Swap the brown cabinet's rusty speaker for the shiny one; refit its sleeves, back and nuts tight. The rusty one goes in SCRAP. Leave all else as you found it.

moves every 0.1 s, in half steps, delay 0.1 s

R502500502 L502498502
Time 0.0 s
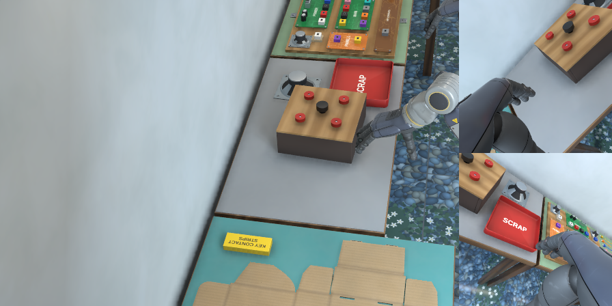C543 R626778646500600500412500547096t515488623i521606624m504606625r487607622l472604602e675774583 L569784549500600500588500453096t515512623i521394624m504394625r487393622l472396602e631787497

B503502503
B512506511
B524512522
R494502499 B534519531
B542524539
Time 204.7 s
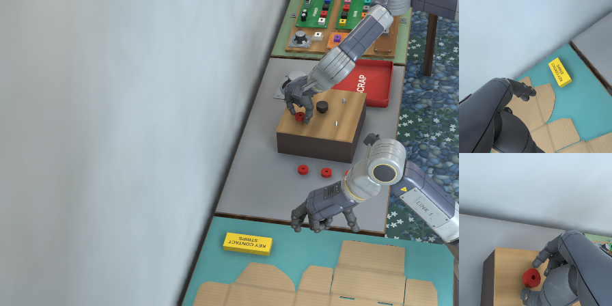C543 R522800605499600500442499582020t515522625i515572625m506543574r490540566l479539559e587740647 L528784494500600500599500483096t515512623i523394624m506394625r490460566l479461560e603787463

R506500499500568498500
R504502501500542498500
R502500502500518500500
hold
Rt500501500i500499500
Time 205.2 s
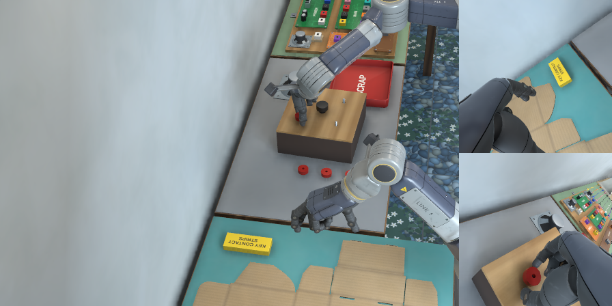C543 R522800604500600500484500599020t515522625i515572625m506543574r490540566l479539559e582743632 L528784493500600500599500483096t515512623i523394624m506394625r490460566l479461560e603787463

Rt500506500i500495500
R502500502
Rt500505500i500494500
Rt500501500i500498500
Rt500506498i501493498m500501499r500500499
Rt501512497i502488497m500500497r500500497l500500498
Rt501514496i502486496m500500497
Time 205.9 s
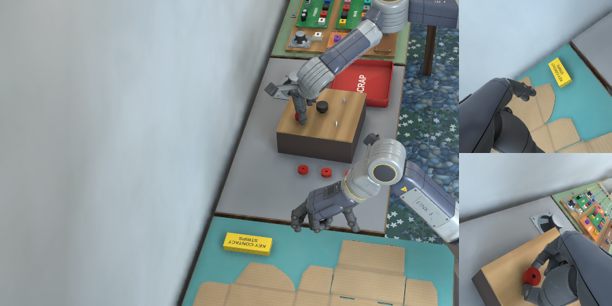C543 R522800605500600500483500599012t515528624i515567625m507543574r490540566l479539559e582743632 L528784494500600500599500483096t515512623i523394624m506394625r490460566l479461560e603787463

Rm500500497r500500497l501500497
R502498502500490500500t501514496i502486496m500500497r500500497e501492508
R502496502500474500500m500500497l501501497e505490522
R502494502500448500500m500500497r500500497
R502494502500420500500m500500497l500500498e524484573
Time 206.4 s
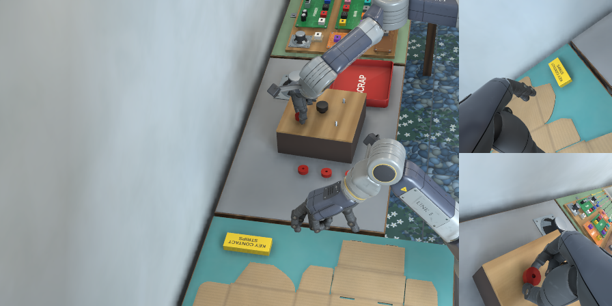C543 R522800604500600500474500597010t515529624i515566625m507543569r491540561l480539555e583742634 L528784493500600500599500483096t515512623i523394624m506394625r490460566l479461560e603787463

R502496502498404500500m500500497r499500497l500500498
R502498502498398500500e543486589
R504498501500398500500m500501498r500501498
R504498501500398500500m500501498l500501499e551504578
R502498502498404500500
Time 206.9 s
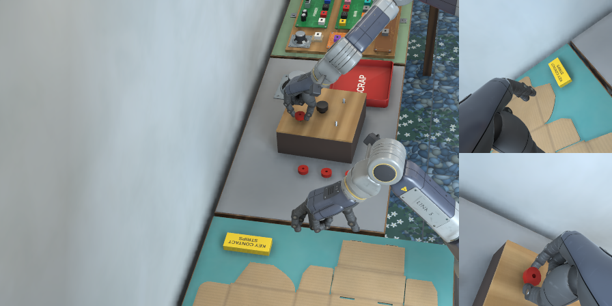C543 R522800605500600501409500541010t515529624i515565625m507544565r490540558l479540552e593738657 L528784494500600500599500483096t515512623i523394624m506394625r490460566l479461560e603787463

R502498502498416500500e536504543
R500500500498422500500m500501499r499501499l500501499
R500498500498424500500
R500498502498426500500e510534511
R500498502500426500500r500502499
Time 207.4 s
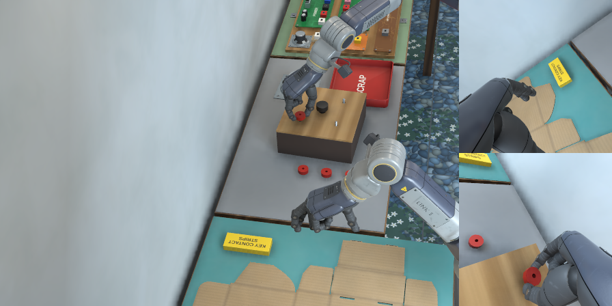C543 R522800604500600501408500460011t515529624i515565625m507545563r490541556l478541551e603742669 L528784494500600500599500483096t515512623i523394624m506394625r490460566l479461560e603787463

R502498502500424500500
R502498500500422500500
R502500500500416500500
R502500500500406500500
R502500500500410502500
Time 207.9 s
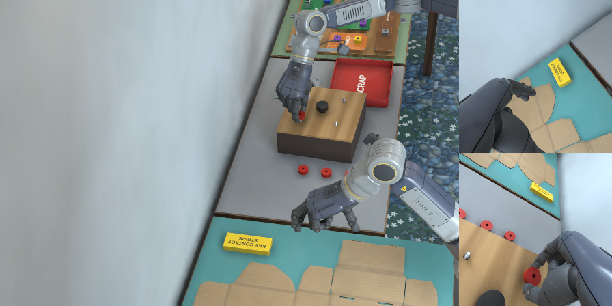C543 R522799605501600500459500409011t515529624i515565625m507545562r490543556l478542551e599753664 L528784494500600500599500483096t515512623i523394624m506394625r490460566l479461560e603787463

R504500499500428502500
R504498501502456500500
R502498502502482500500
R502498502
hold
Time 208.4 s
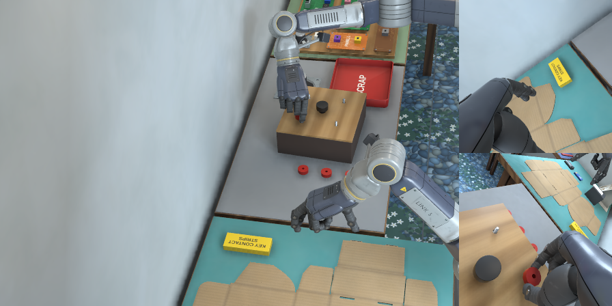C543 R522799604500600500513500401011t515529624i515565625m507545562r490543556l478542551e589752648 L528784494500600500599500483096t515512623i523394624m506394625r490460566l479461560e603787463

hold
hold
hold
R500500502
hold
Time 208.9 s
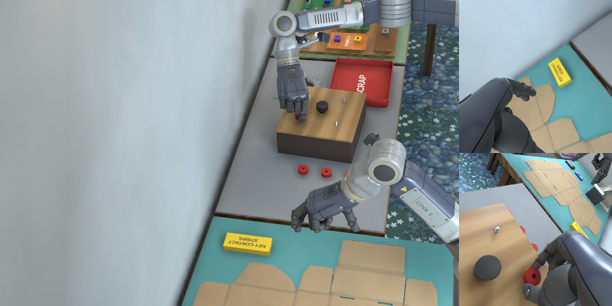C543 R522799604500600500513500401011t515529624i515565625m507545562r490543556l478542551e589752648 L528784494500600500599500483096t515512623i523394624m506394625r490460566l479461560e603787463

R502498502
hold
hold
R502488502t503514496e500486498
R504478499500502500500
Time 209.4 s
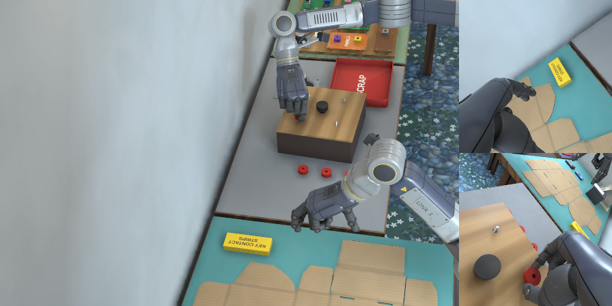C543 R522799605500600500513500401011t515529624i515565625m507545562r490543556l478542551e588752648 L528784494500600500599500483096t515512623i523394624m506394625r490460566l479461560e603787463

R515468490500514502500
R529468478500526502500
R544480466500538502500
R552498456498548502500
R556506452498554502500e544504556
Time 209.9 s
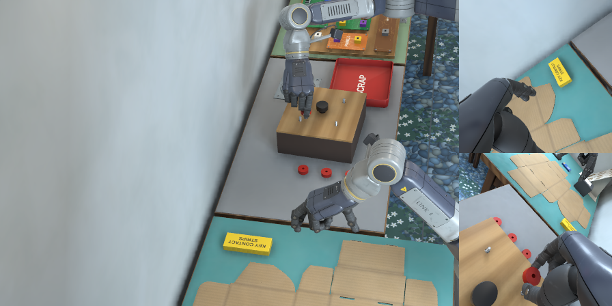C543 R527793600499600501494501400011t516529624i515565625m507545562r490543556l478542551e594750658 L528784494500600500599500483096t515512623i523394624m506394625r490460566l479461560e603787463

R559506447500558502500
R565506444500560502500
R565506442498558502500
R561506445498556500500e498482498
R559508447498556500500e486516484
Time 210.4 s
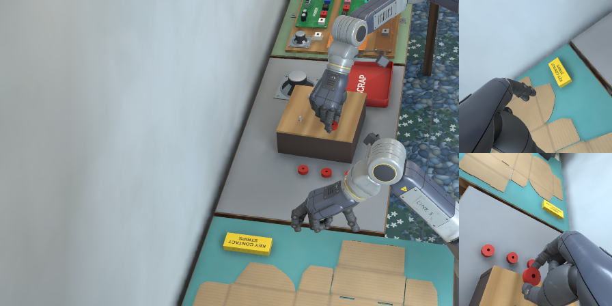C543 R543795585497600503443501418011t516529624i515565625m507545562r490543556l478542551e603746670 L528784494500600500599500483096t515512623i523394624m506394625r490460566l479461560e603787463

R561510445500560500500e470556462
R561510445500564502500e456574431
R554516450502568502500t501514496e450560418
R547524457502564502500e451536408
R538544466502542502500e468526432
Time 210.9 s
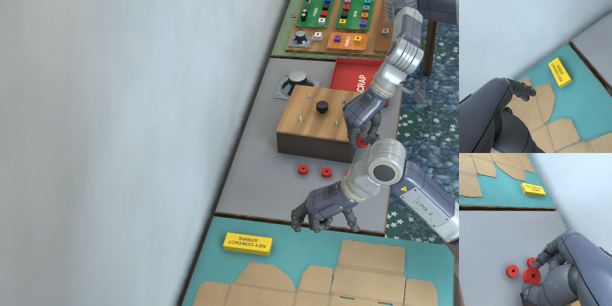C543 R559799571498600504407500462011t516529624i515565625m507545562r490543556l478542551e595758657 L528784494500600500599500483096t515512623i523394624m506394625r490460566l479461560e603787463

R529564476e489530463
R517572490e504534485
R506568499e510530499
R502552502
R502534502
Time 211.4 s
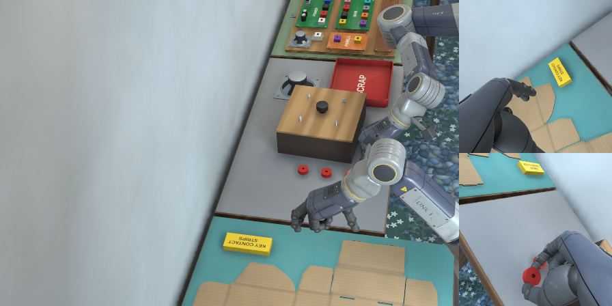C543 R565815565499600505402500480011t516529624i515565625m507545562r490543556l478542551e592766647 L528784494500600500599500483096t515512623i523394624m506394625r490460566l479461560e603787463

R502522502
R502516502
R502508502
R500502502
hold
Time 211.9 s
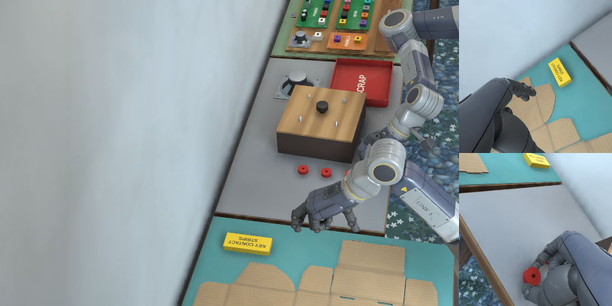C543 R565821565498600505402499480011t516529624i515565625m507545562r490543556l478542551e593770647 L528784493500600500599500483096t515512623i523394624m506394625r490460566l479461560e603787463

hold
R502500502t500507498i501493498 L502498514t500493501i500511501m500508500
Rt500501500i500499500 L504500528500502500500t500488501i500515501m500512500
R500498502t500499500i500501500 L505500552500504500500t500487501i501513500m500512500
R502494502t500497500i500503500 L508500574500506500500t500488500i501511500m500512500
R502486502t500497500i500503500 L509502592500508500500t500487500i500512500m500512500
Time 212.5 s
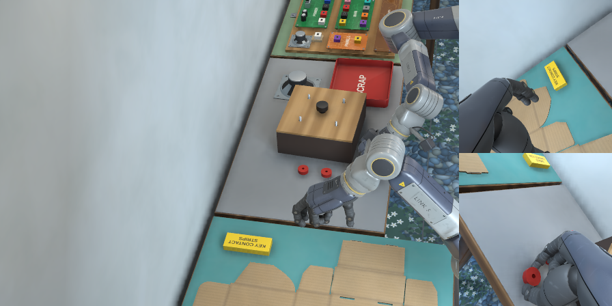C543 R565821565499600505402500480013t516527624i515566625m507545562r490543556l478542551e593770647 L529785500500600500598500482079t515501624i523409625m506405625r490460566l479461560e601787465

R503474504t500501500i500499500 L510502604500508500500t500488500i500505500m500512500
R506458513t500501500i500499500m500499504r500499502l500499501e498478514 L511500608500508500500t500495500i500505500m500505500e458492534
R512444531t499500500m500499506r500498506l500498505e504470530 L511502608500510500500t500497500i500503500m500505500e458488534
R522450559498500500500t500499500i500501500m500500506r500499505l500499504e527476561 L511502606500510502500t500498500i500502500m500502500
R530462587t500499500m499501504r500499503l501498503e551484588 L511502608500508502500t501484498i499507499m500508498r500499498l500500498
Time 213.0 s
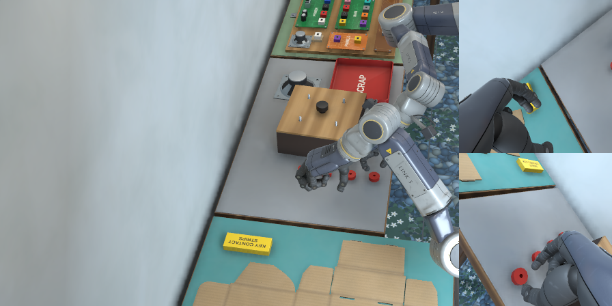C543 R566812568498600505402499480014t515526624i515567625m507544566r490542558l478540553e593765650 L531786527501600500596499474052t515487624i524421625m506419625r490460566l479461560e591786474

R534468596498500498500m499500502r500500502l501499504e568484596 L509502608500508500500t500497500i500502500m500502500r501500500l500500499
R534470596498500498500m500500502r500500502e582482594 L509502608500508500500t500502500i500499500m501499500
R534470596m500500502r500500502l500501503e597482589 L511502606500508500500r500500501l500500501
R534470596m500500502r500500502l500500502e611478583 L510502604500510500500
R533470594498500498500m500500502r500500502l500500501e628476575 L510502604500510502500
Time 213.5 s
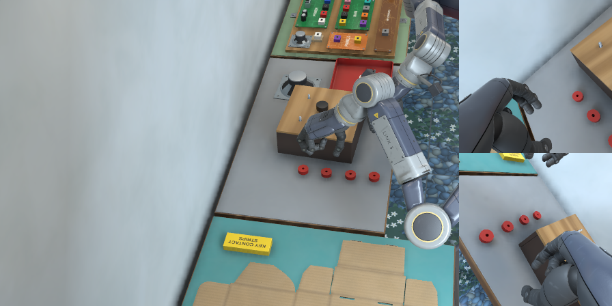C543 R575803594499600503402499480016t515526624i515569625m506545571r490541563l479539558e613760675 L533787557501600500594499466046t515483624i524422625m507422625r490460566l478461559e579782489

R531468595m500500502r500500502e640476561 L510502604502508502500
R531468595e648478546 L508502604502508500500
R531470593498500498500m500499501r500499501e651480525 L508502604500510500500
R528474585m500499501e639486509 L510502604500508502500
R524476571e611492497 L510502602502508502500
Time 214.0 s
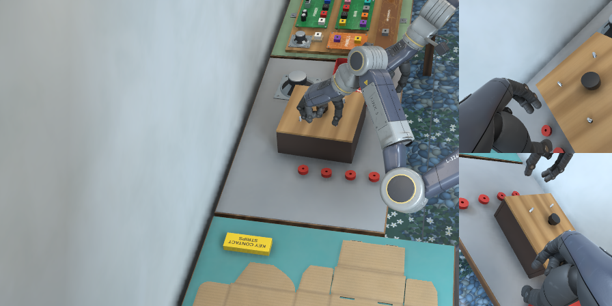C543 R583795620500600501402500480016t515526624i515569625m506544573r490541566l479539560e653754690 L535787587501600499591499458048t515484624i524422625m507422625r490460566l478461560e571776509

R517484548500502500500e570492492 L509502590502508500500
R510490527 L507502576500506500500
R506494511 L503500552502504502500
L502498530502504502500
L504500512
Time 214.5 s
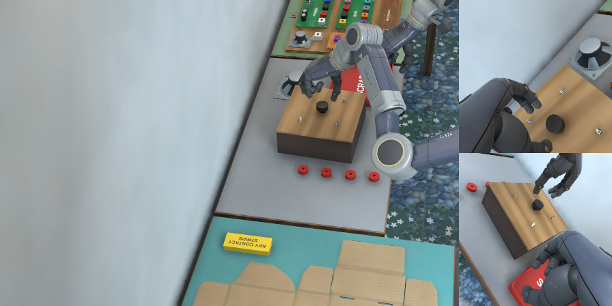C543 R587791632500600500402500480015t515526624i515569625m506543574r490540566l479539560e672752689 L537788611500600499588500452048t515484624i524422625m507422625r490460566l478461560e570770527

hold
hold
hold
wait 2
R499500496 L501496496
hold
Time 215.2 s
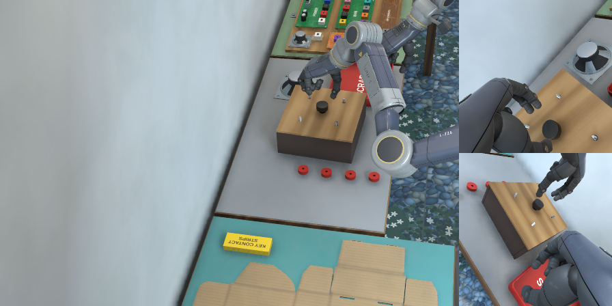C543 R587791632500600500402500480015t515526624i515569625m506543574r490540566l479539560e672752689 L537788613500600500587500451048t515484624i524422625m507422625r490460566l478461560e570770528

R501498496 L501498496
hold
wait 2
L502510498
L502522498
L502534498
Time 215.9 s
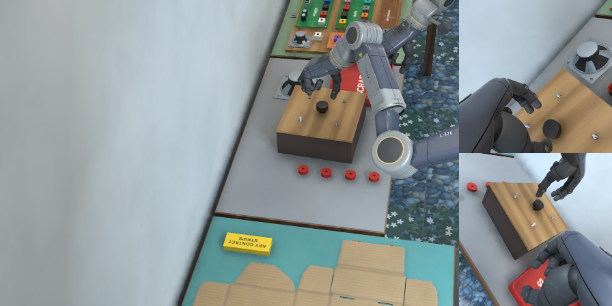C543 R587791632500600500402500480015t515526624i515569625m506543574r490540566l479539560e671752689 L537789612500600500587500451048t515484624i524422625m507422625r490460566l478461560e570770528

L502542498
L502538498
L501526496
L501512496
hold
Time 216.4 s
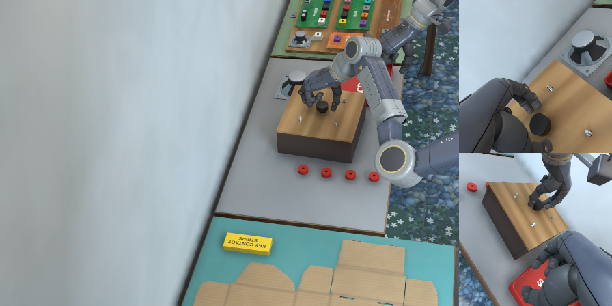C543 R587791632500600500402500480015t515526624i515569625m506543574r490540566l479539560e671752689 L537799612500600500587500451048t515484624i524422625m507422625r490460566l478461560e573776526

hold
Lt500494500i500505500m500504500
hold
Li500505500m500504500
Lt500496500i500505500m500504500
Li500504500m500504500
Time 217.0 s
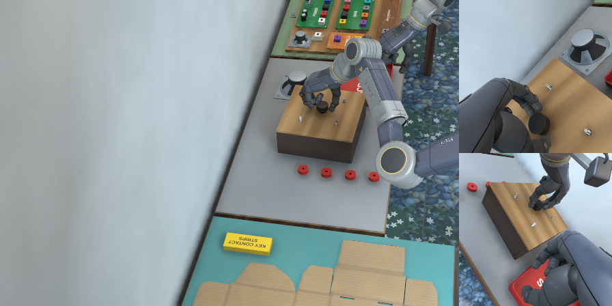C543 R587791632500600500402500480015t515526624i515569625m506543574r490540566l479539560e671752689 L537799612500600500587500451038t515479624i524427625m507426625r490460566l478461560e573776526

Lt500497500i500504500m500504500
Lt500497500i500504500m500504500
Lt500496500i500504500m500504500
Lt500499500i501500500m500504500
Lt500501500i500499500m500502500
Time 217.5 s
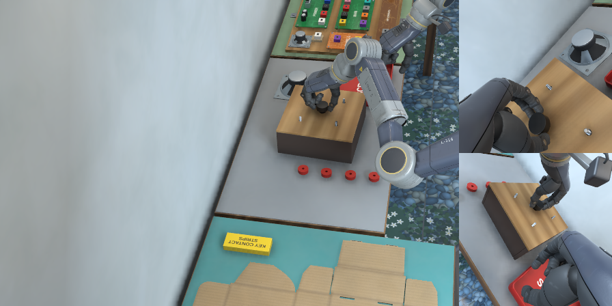C543 R587791632500600500402500480015t515526624i515569625m506543574r490540566l479539560e671752689 L537799612500600500587500451028t515475624i524432626m507432625r490460566l478461560e573776526

Lt500492498i499505499m499503499r500500499l501500499
Lt501483496i499509498m499506498r500500497l501500497
Lt501483496
Li499508498m500507498r500500497l501500497
L502496498t501484496r500500497
L502492498i498509498r500500497l501499498
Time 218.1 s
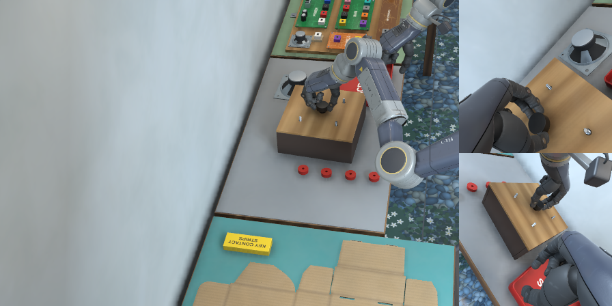C543 R587791632500600500402500480015t515526624i515569625m506543574r490540566l479539560e671752689 L537799612500600500587500451025t515473624i524433625m506433625r490460563l479461556e573776526

L502486498t501483495m500508497r500500497l500500498
L502482500r500500497l500500498e494486501
L502478500i499510497l500500498
L500476498t502481495m500509497r500499498l500499498
L502478498t502479494i498512497m499510496
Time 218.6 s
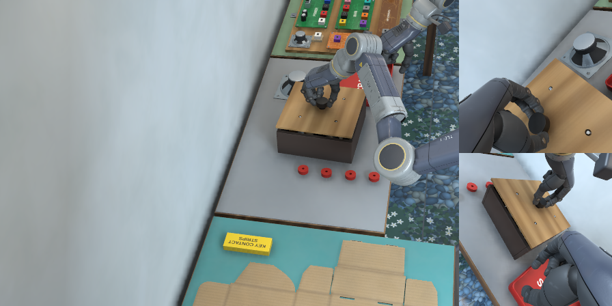C543 R587791632500600500402500480015t515526624i515569625m506543574r490540566l479539560e671752689 L537795612500600500587500451025t515473624i524434625m506433625r490460559l479460553e572774527

L502476498t502478493r500499498l500499499
L502476498r499499499l500499499
L502482498i499512496m500510496
L502490498r500499499l500499499
hold
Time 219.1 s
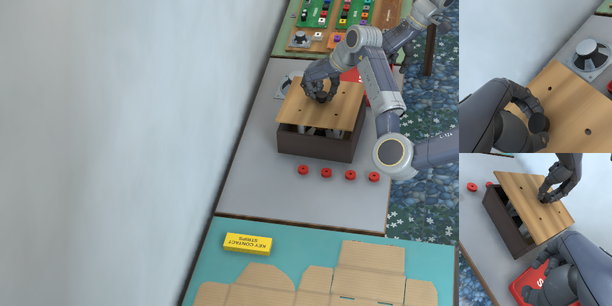C543 R587791632500600500402500480015t515526624i515569625m506543574r490540566l479539560e671752689 L537791612500600500587500451024t515473624i524434625m506433625r490459557l478459551e571771528

hold
L503496492500498500500r499499500
L506494483
L508494473502496500500
L509492462502494500500
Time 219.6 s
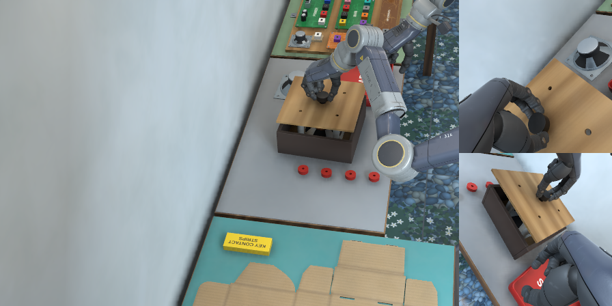C543 R587791632500600500402500480015t515526624i515569625m506543574r490540566l479539560e671752689 L538790610500600500588500452024t515473624i524434625m506433625r490458556l478458551e571771527

L513490448500494500500
L515486435500492500500e498508456
L518484425500490500500
L521484418500490500500
L520484414498490500500
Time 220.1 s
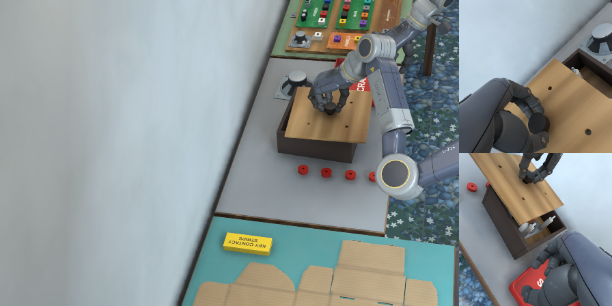C543 R587791632500600500402500480015t515526624i515569625m506543574r490540566l479539560e671752689 L541787593500600501591501460024t515473624i524434625m506433625r489457556l478458551e571775516

R500498498 L520482412498488498500
R493500491500502500500 L520482412500488498500e511510446
R483500482500506500500 L522484412500488500500e512510444
R468500470500512502500 L520484412500488500500e511500438
R452500458500518502500 L520482412500490498500e507476422
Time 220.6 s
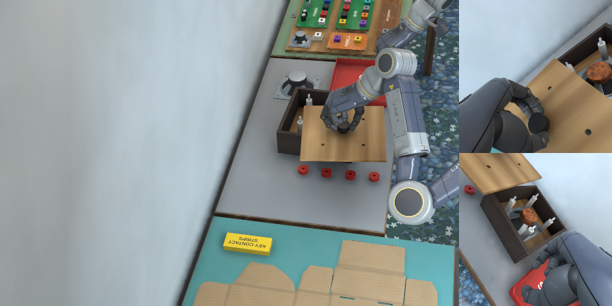C543 R584791629500600500401500484015t515526624i515569625m506543574r490540566l479539560e667752690 L547783569499600501595501470024t515473624i524434625m506433625r489457556l478458551e574779501

R438500446500522502500 L520482412498490498500e507456408
R429500437500526502500 L520484414498488498500e513450405
R424500434500528502500 L517486423500490500500e522452410
R426500432500528502500 L517486433500492500500e527456421
R426500432501528504500 L515488445500494498500e528462438
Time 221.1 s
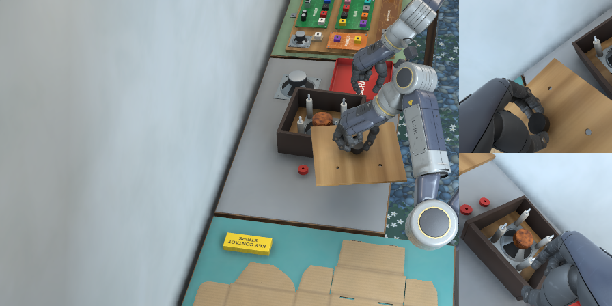C543 R565792614499600500400499507015t515526624i515569625m506543574r490540566l479539560e628749686 L552779547499600501598501480024t515473624i524434625m506433625r489457556l478458551e578770476

R428500435501526504500 L512490458500494498500e523468450
R435500442501524504500 L508492473500496500500e517474465
R447500453500520502500 L506494485e511480480
R465500469500514502500 Le505490491
R481500482500508502500 L502498500
